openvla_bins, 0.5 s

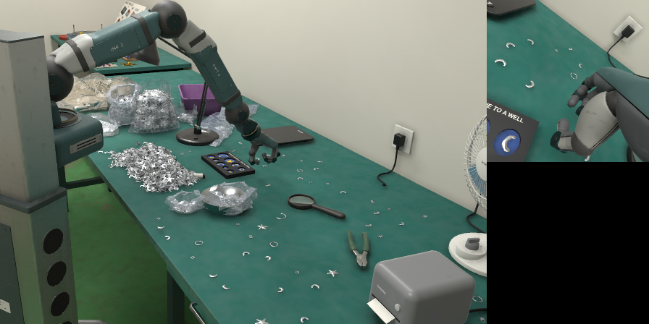R 65 11 1731, -8 87 48, 94 -10 34, 13, tips 17 27 106, 17 67 108, 7 43 74. Base. Camera 715, 5 -92 -39

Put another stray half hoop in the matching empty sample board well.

205 148 115 115 129 118 39 128 128 128 129 128 129 128 128 128 128 128 128
